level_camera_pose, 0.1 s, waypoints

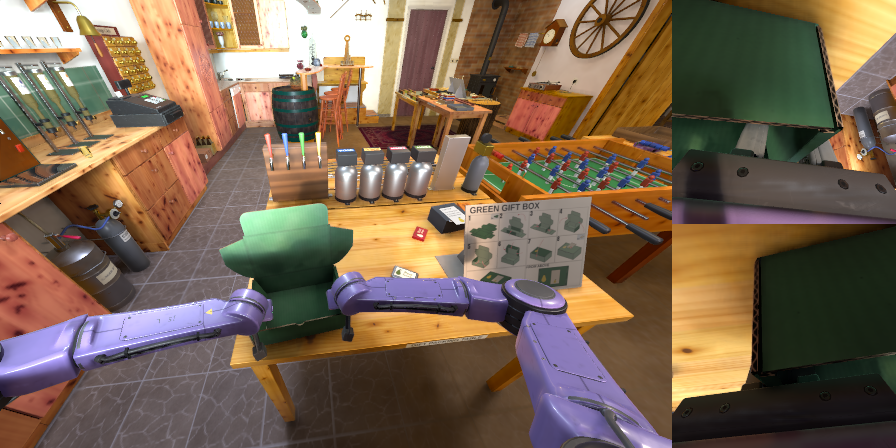R 14 608 390, -11 87 48, -98 0 -21, 13. L -226 599 340, -20 86 47, -96 -9 -25, 33. Base. Camera 638, 0 62 78, 100 0 0
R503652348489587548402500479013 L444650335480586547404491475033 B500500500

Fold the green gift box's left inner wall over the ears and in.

R503651347489587549402499480000 L440652335470585544406482470023
